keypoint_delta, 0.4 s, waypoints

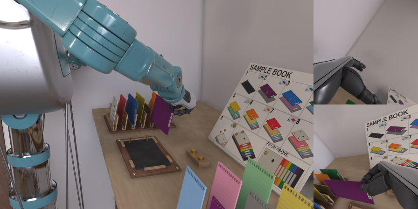R 51 247 899, -36 56 75, 93 26 25, 0, tips 15 42 124, 21 52 125, 3 53 125. L -155 98 1241, 75 6 -66, -63 34 -69, 96, tips 15 12 123, 21 -106 124, 4 -106 125. Base. Camera 384, 0 25 97, 100 1 0

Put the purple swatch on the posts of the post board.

R511516460462479485455494480t505535480i497476487m502488494 L500500500 B500500500
